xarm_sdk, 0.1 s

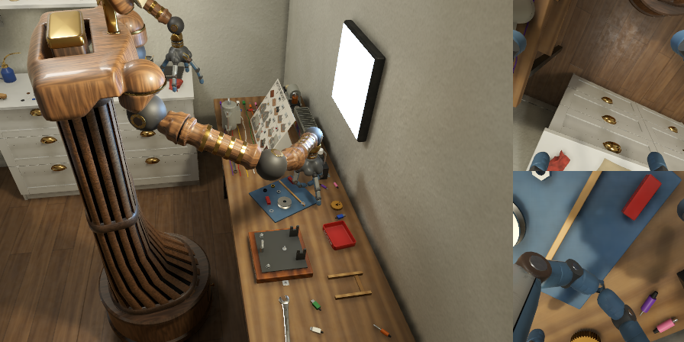R 751 -190 870, 1 0 -100, 100 2 1, 6, tips 0 -13 163, 116 0 177, 0 13 163, -120 0 175. L 330 530 1126, 0 0 -100, -49 -87 0, 195, tips 0 110 179, 110 0 179, 0 -110 179, -110 0 179. Base. Camera 18 -1461 2166, 27 72 -64, 94 -33 2
right.set_servo_cartesian([750.7, -189.9, 870.1, 179.7, 0.1, 91.4])
right.set_gripper_position(28)
right.move_thumb(0.0, -13.3, 162.7)
right.move_index(115.8, -0.1, 176.7)
right.move_middle(-0.2, 12.7, 162.5)
right.move_ring(-120.2, 0.3, 175.4)
left.set_servo_cartesian([330.0, 529.5, 1126.4, 179.7, -0.1, -29.0])
left.set_gripper_position(850)
left.move_thumb(0.0, 109.7, 178.8)
left.move_index(109.8, 0.0, 178.8)
left.move_middle(0.0, -109.8, 178.8)
left.move_ring(-109.8, 0.0, 178.8)
base.move(0.0, 0.0, 0.0)

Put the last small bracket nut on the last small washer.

right.set_servo_cartesian([726.3, -220.9, 887.4, 180.1, -0.2, 91.4])
right.set_gripper_position(0)
right.move_thumb(0.0, -9.6, 160.2)
right.move_index(115.5, -0.1, 176.9)
right.move_middle(0.6, 7.5, 158.6)
right.move_ring(-118.2, 0.3, 176.4)
left.set_servo_cartesian([329.9, 529.5, 1126.4, 179.8, 0.0, -29.0])
base.move(0.1, 0.0, 0.0)
